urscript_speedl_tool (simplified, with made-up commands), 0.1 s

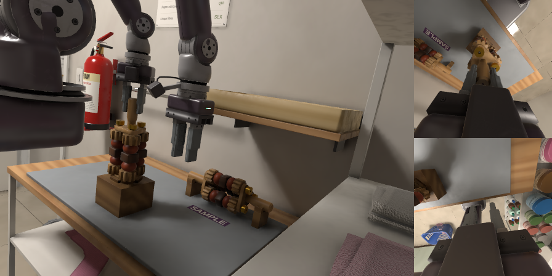R -28 153 587, 0 100 1, 78 0 -63, 31. L -200 96 789, 0 100 0, -100 0 8, 30. Base. Camera 405, 3 19 98, 99 -14 0

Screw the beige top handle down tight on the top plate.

right: speedl(in_tool([0.000, 0.000, 0.000, 0.00, 0.00, 0.00]), a=5)
right: rq_move(171)
left: speedl(in_tool([0.000, 0.000, 0.000, 0.00, 0.00, 0.00]), a=5)
left: rq_move(204)
set_base([0.000, 0.000, 0.00])
